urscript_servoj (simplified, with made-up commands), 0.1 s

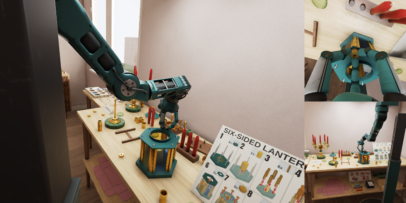R joints 66 33 61 39 -90 98, 342 -412 171, -1 1 -100, -95 -31 1, 17, tips 0 -19 152, 14 8 150, -13 8 150. Torso joints 832. Base. Camera -343 -199 544, 93 -18 -33, -16 -98 9
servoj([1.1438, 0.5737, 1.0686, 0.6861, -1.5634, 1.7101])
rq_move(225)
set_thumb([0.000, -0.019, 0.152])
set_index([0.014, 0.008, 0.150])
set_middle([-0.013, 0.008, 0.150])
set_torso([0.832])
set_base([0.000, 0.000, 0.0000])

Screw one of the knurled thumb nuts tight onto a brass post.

servoj([1.1305, 0.4920, 1.2114, 0.6234, -1.3874, 2.0210])
rq_move(250)
set_thumb([0.000, 0.005, 0.138])
set_index([-0.011, -0.007, 0.133])
set_middle([0.010, -0.006, 0.134])
set_base([0.000, 0.000, -0.0001])
